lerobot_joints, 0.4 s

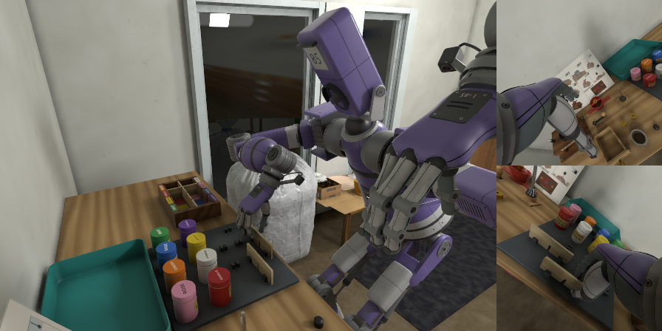R joints 110 35 -82 136 45 -96 84, 429 -25 52, 0 0 -100, 98 20 0, 20, tips 15 29 124, 21 64 126, 4 65 125, -13 64 121. L joints 125 72 -30 93 80 -116 13, 436 442 359, 0 0 -100, -100 0 0, 96, tips 15 12 123, 21 -106 124, 4 -106 125, -13 -107 122. Torso joints 307. Base. Camera 700 628 528, -34 -87 -36, -93 37 -3
{"right_j1.pos": 109.6, "right_j2.pos": 34.9, "right_j3.pos": -81.6, "right_j4.pos": 136.3, "right_j5.pos": 44.5, "right_j6.pos": -95.8, "right_j7.pos": 84.0, "right_grip.pos": 21, "right_thumb_x.pos": 14.9, "right_thumb_y.pos": 29.1, "right_thumb_z.pos": 124.1, "right_index_x.pos": 21.2, "right_index_y.pos": 63.9, "right_index_z.pos": 125.5, "right_middle_x.pos": 3.6, "right_middle_y.pos": 64.7, "right_middle_z.pos": 125.1, "right_ring_x.pos": -13.0, "right_ring_y.pos": 64.4, "right_ring_z.pos": 121.2, "left_j1.pos": 125.4, "left_j2.pos": 72.3, "left_j3.pos": -30.0, "left_j4.pos": 92.6, "left_j5.pos": 79.9, "left_j6.pos": -115.6, "left_j7.pos": 12.6, "left_grip.pos": 100, "left_thumb_x.pos": 15.0, "left_thumb_y.pos": 12.0, "left_thumb_z.pos": 123.1, "left_index_x.pos": 21.1, "left_index_y.pos": -105.7, "left_index_z.pos": 124.2, "left_middle_x.pos": 4.0, "left_middle_y.pos": -106.2, "left_middle_z.pos": 125.3, "left_ring_x.pos": -12.5, "left_ring_y.pos": -106.9, "left_ring_z.pos": 121.5, "t1.pos": 307.4, "forward.pos": 0.0, "left.pos": 0.0, "turn_left.pos": 0.0}

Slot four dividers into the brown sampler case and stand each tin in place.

{"right_j1.pos": 108.8, "right_j2.pos": 34.9, "right_j3.pos": -82.3, "right_j4.pos": 136.2, "right_j5.pos": 43.4, "right_j6.pos": -95.4, "right_j7.pos": 84.1, "right_grip.pos": 8, "right_thumb_x.pos": 15.0, "right_thumb_y.pos": 34.3, "right_thumb_z.pos": 124.1, "right_index_x.pos": 21.2, "right_index_y.pos": 55.3, "right_index_z.pos": 125.6, "right_middle_x.pos": 3.6, "right_middle_y.pos": 56.8, "right_middle_z.pos": 125.1, "right_ring_x.pos": -13.0, "right_ring_y.pos": 58.0, "right_ring_z.pos": 121.2, "left_j1.pos": 125.4, "left_j2.pos": 72.3, "left_j3.pos": -30.0, "left_j4.pos": 92.6, "left_j5.pos": 79.9, "left_j6.pos": -115.6, "left_j7.pos": 12.6, "left_grip.pos": 100, "left_thumb_x.pos": 15.0, "left_thumb_y.pos": 12.0, "left_thumb_z.pos": 123.1, "left_index_x.pos": 21.1, "left_index_y.pos": -105.7, "left_index_z.pos": 124.2, "left_middle_x.pos": 4.0, "left_middle_y.pos": -106.2, "left_middle_z.pos": 125.3, "left_ring_x.pos": -12.5, "left_ring_y.pos": -106.9, "left_ring_z.pos": 121.5, "t1.pos": 307.4, "forward.pos": -0.1, "left.pos": 0.0, "turn_left.pos": 0.0}
